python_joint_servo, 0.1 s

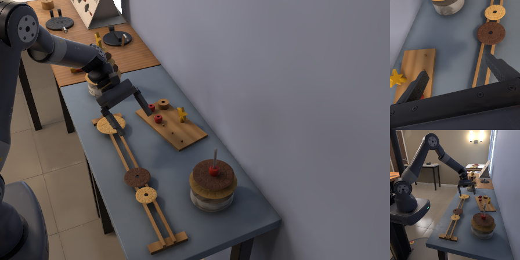R joints -43 44 81 -45 75 -54, 495 195 986, 33 -62 -71, -88 -47 -1, 108. Torso joints 527. Base. Camera 240 -704 1745, 35 68 -65, 90 -43 3
arm.servo_j([-0.747, 0.774, 1.414, -0.790, 1.303, -0.949])
arm.gripper.move(0.108)
torso.move(0.527)
base.move(0.000, 0.000, 0.000)

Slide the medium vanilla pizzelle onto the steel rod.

arm.servo_j([-0.843, 0.843, 1.314, -0.732, 1.396, -0.896])
